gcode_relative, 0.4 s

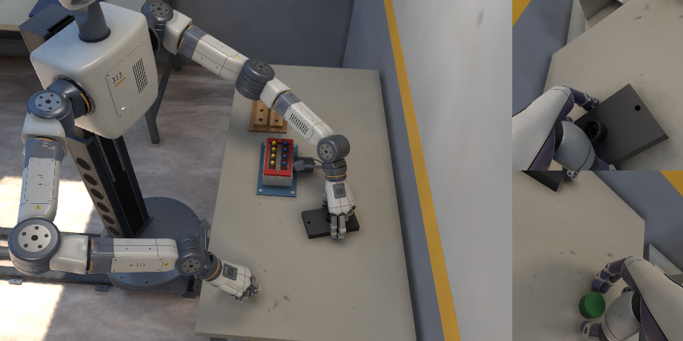R 602 -280 20, 0 0 -100, 93 37 0, 50, tips 15 15 124, 24 79 125, 6 79 125, -10 40 66, -21 39 60. L 744 36 19, 0 0 -100, -62 78 0, 96, tips 16 10 123, 23 -104 125, 6 -104 125, -10 -40 66, -21 -39 59. Base. Camera 877 -721 1144, -28 57 -77, 89 45 0

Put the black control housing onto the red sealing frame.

T1 G91 G1 X0.0 Y0.0 Z0.0 A0.0 B0.0 C0.0 S49.8
T2 G91 G1 X0.2 Y-0.2 Z-0.5 A-0.1 B-0.7 C0.0 S82.9
T2 M100 (thumb) -0.9 -9.1 1.0
T2 M100 (index) -0.2 6.8 1.4
T2 M100 (middle) 0.0 5.2 0.0
